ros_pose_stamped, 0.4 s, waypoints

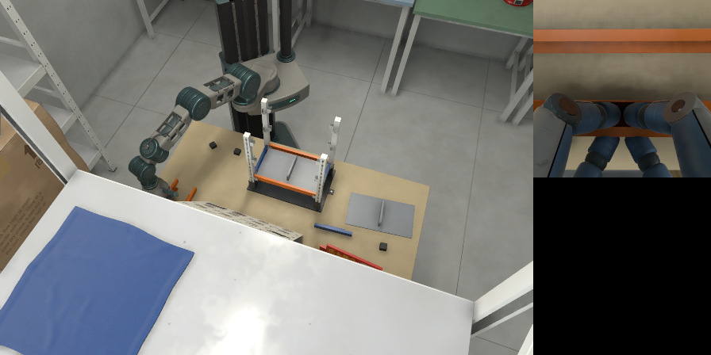R 429 -581 59, 0 0 -100, 5 -100 0, 14, tips 0 -16 157, 16 0 156, 0 17 156, -17 0 157. Base. Camera 1327 -415 1481, -51 16 -85, 36 93 -4
pose: {position: {x: 0.4295, y: -0.5808, z: 0.0592}, orientation: {x: -1.000, y: -0.023, z: 0.002, w: 0.000}}
gripper: {position: 0.0138}
thumb: {thumb_x: 0.0000, thumb_y: -0.0155, thumb_z: 0.1571}
index: {index_x: 0.0157, index_y: 0.0000, index_z: 0.1564}
middle: {middle_x: 0.0000, middle_y: 0.0173, middle_z: 0.1563}
ring: {ring_x: -0.0170, ring_y: 0.0000, ring_z: 0.1573}
base: {forward: 0.0000, left: 0.0000, turn_left: 0.000}

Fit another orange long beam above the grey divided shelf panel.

pose: {position: {x: 0.4074, y: -0.4978, z: 0.1814}, orientation: {x: -0.996, y: -0.087, z: 0.001, w: -0.002}}
gripper: {position: 0.0000}
thumb: {thumb_x: 0.0000, thumb_y: -0.0012, thumb_z: 0.1499}
index: {index_x: -0.0027, index_y: 0.0000, index_z: 0.1459}
middle: {middle_x: 0.0000, middle_y: -0.0013, middle_z: 0.1457}
ring: {ring_x: 0.0043, ring_y: 0.0000, ring_z: 0.1450}
